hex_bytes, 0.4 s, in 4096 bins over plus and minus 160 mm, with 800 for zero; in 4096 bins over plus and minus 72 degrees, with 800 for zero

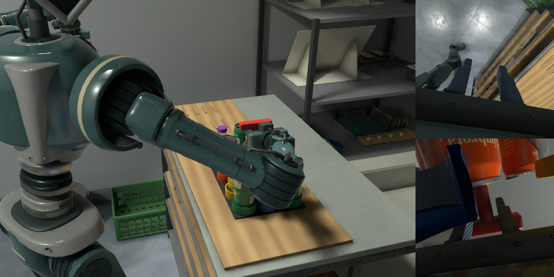R 135 562 1111, -22 26 94, -97 0 -23, 36. L -459 427 1370, 0 100 0, 81 0 58, 41. Base. Camera 763, -1 46 89, 100 2 0

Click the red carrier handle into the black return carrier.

73380756E800800800AD4800800800800800800A07800800800
